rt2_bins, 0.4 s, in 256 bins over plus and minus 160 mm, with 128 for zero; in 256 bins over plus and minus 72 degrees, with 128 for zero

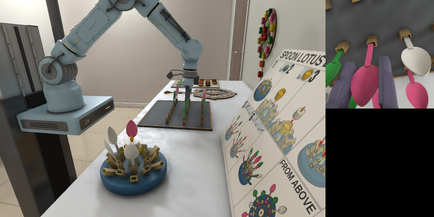R 597 126 90, -7 0 -100, 1 100 0, 31. Camera 663 -674 315, -21 92 -33, 98 21 -4

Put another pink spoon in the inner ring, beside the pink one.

0 97 93 152 128 130 137 147
